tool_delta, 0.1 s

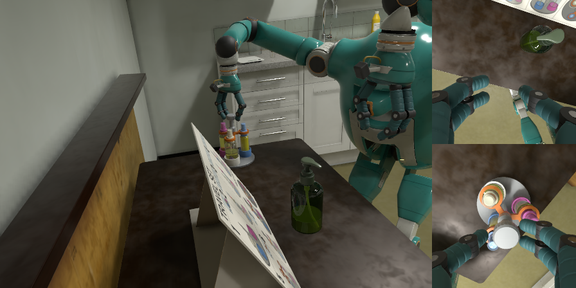R 18 353 1065, -2 100 1, -72 -2 70, 37, tips 0 -28 145, 12 27 147, -12 26 146. L 292 247 584, -12 99 0, -37 -5 93, 35, tips 0 27 145, 12 -26 146, -12 -25 146. Base. Camera 527, -4 39 92, 99 11 0

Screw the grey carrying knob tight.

R499500499500500440501t500500500i500500500m500500500 L500500500500500500501t500500500i500499500m500499500 B500500500
